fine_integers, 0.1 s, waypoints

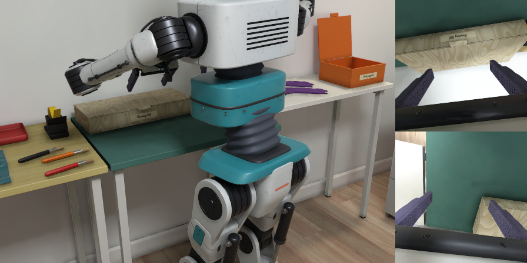R 417 -272 162, 18 -3 -98, 17 99 0, 128. L 476 33 170, 73 -13 -67, 17 98 0, 128. Base. Camera -813 889 580, 71 -60 -36, -65 -76 -2
41664,-27188,16191,2567,29523,-223,12800,47633,3267,17001,1987,22950,-926,12791,0,0,0

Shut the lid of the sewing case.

done
